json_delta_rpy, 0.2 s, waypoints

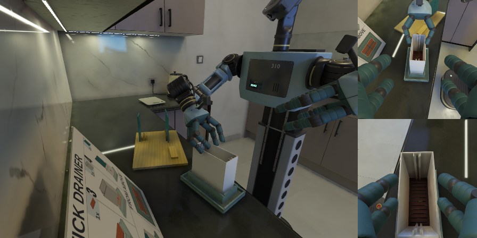R 504 95 162, -9 73 -68, 99 12 0, 50, tips 19 -32 132, 19 34 131, -19 35 131, -19 -35 132. L 475 295 320, 14 -81 -57, -99 -17 0, 66, tips 19 41 131, 19 -41 131, -19 -41 131, -19 41 131. Base. Camera 861 458 437, -51 -78 -36, -84 54 1

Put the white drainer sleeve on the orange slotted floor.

{"right": {"position": {"x": -3.6, "y": -35.7, "z": 18.0}, "rotation": {"roll": -2.3, "pitch": 0.3, "yaw": -3.0}, "grip": 0.26, "thumb": {"thumb_x": 0.0, "thumb_y": 12.0, "thumb_z": 0.0}, "index": {"index_x": 0.0, "index_y": -12.0, "index_z": 0.0}, "middle": {"middle_x": 0.0, "middle_y": 1.0, "middle_z": 0.0}, "ring": {"ring_x": 0.0, "ring_y": -1.0, "ring_z": 0.0}}, "left": {"position": {"x": 0.0, "y": -0.2, "z": 0.2}, "grip": 0.60, "thumb": {"thumb_x": 0.0, "thumb_y": 0.1, "thumb_z": 0.0}, "index": {"index_x": 0.0, "index_y": -0.5, "index_z": 0.0}, "middle": {"middle_x": 0.0, "middle_y": -0.5, "middle_z": 0.0}, "ring": {"ring_x": 0.0, "ring_y": 0.3, "ring_z": 0.0}}}
